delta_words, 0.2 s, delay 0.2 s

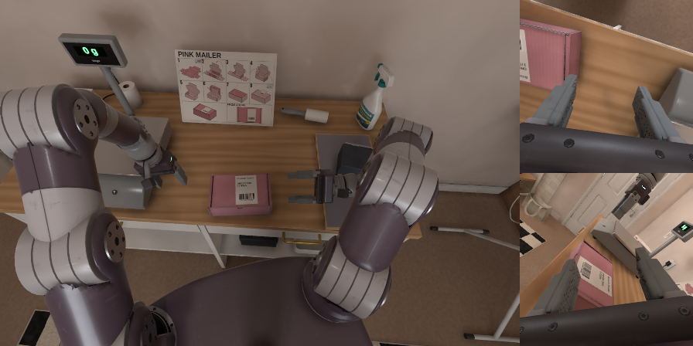R 98 669 380, -100 6 -2, -6 -81 59, 70. L -270 661 398, 14 99 1, -99 14 -3, 70. Base. Camera 1674, 0 84 54, 100 0 0

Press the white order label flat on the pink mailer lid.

done
